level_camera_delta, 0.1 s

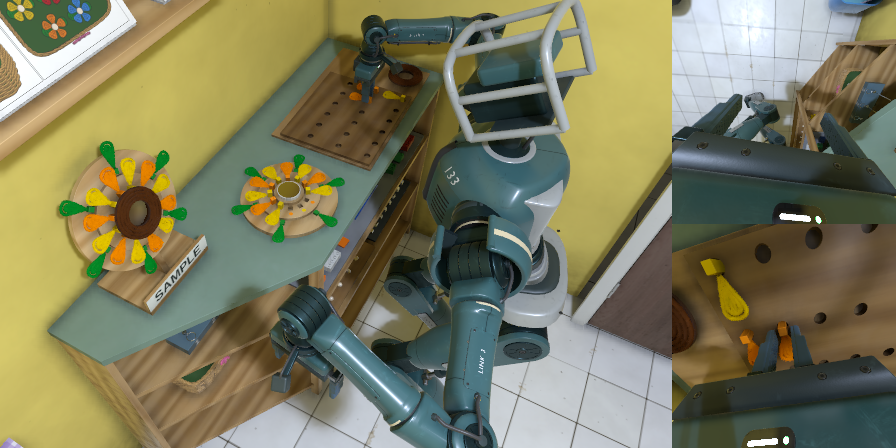R 117 1001 1284, -1 100 0, -44 0 -90, 20. L -27 905 399, 0 100 1, -80 0 60, 110. Base. Camera 1840, 2 78 63, 100 -3 0

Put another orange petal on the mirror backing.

R500500500500500500480 B500500500
